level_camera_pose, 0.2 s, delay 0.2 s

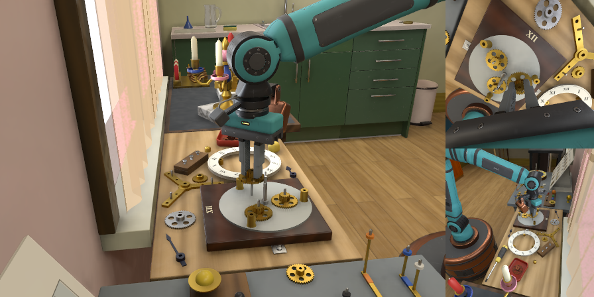R 49 333 667, 0 100 0, -83 0 56, 18. Camera 417, -1 39 92, 100 3 0
R512583417500600500417500556018

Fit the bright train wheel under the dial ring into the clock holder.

R512586417500600500417500556000
